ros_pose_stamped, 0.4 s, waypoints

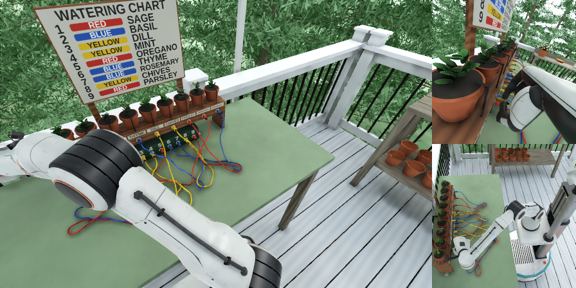R 697 205 130, 35 -19 -92, 0 -98 21, 1, tips 24 51 155, 26 81 157, 9 64 89, -15 61 79, -32 59 72. Base. Head -33 44. Camera 12 114 721, 60 -39 -69, -54 -84 0
pose: {position: {x: 0.6968, y: 0.2048, z: 0.1295}, orientation: {x: 0.979, y: 0.021, z: 0.174, w: 0.103}}
gripper: {position: 0.0006}
thumb: {thumb_x: 0.0243, thumb_y: 0.0505, thumb_z: 0.1546}
index: {index_x: 0.0257, index_y: 0.0809, index_z: 0.1574}
middle: {middle_x: 0.0092, middle_y: 0.0639, middle_z: 0.0887}
ring: {ring_x: -0.0149, ring_y: 0.0612, ring_z: 0.0789}
little: {little_x: -0.0318, little_y: 0.0593, little_z: 0.0720}
base: {forward: 0.0000, left: 0.0000, turn_left: 0.000}
head: {pan: -0.571, tilt: 0.766}

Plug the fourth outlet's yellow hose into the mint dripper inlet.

pose: {position: {x: 0.6792, y: 0.2038, z: 0.1275}, orientation: {x: 0.968, y: 0.026, z: 0.229, w: 0.101}}
gripper: {position: 0.0060}
thumb: {thumb_x: 0.0243, thumb_y: 0.0475, thumb_z: 0.1547}
index: {index_x: 0.0247, index_y: 0.0862, index_z: 0.1565}
middle: {middle_x: 0.0092, middle_y: 0.0631, middle_z: 0.0976}
ring: {ring_x: -0.0144, ring_y: 0.0583, ring_z: 0.0870}
little: {little_x: -0.0307, little_y: 0.0570, little_z: 0.0784}
base: {forward: -0.0001, left: -0.0001, turn_left: 0.000}
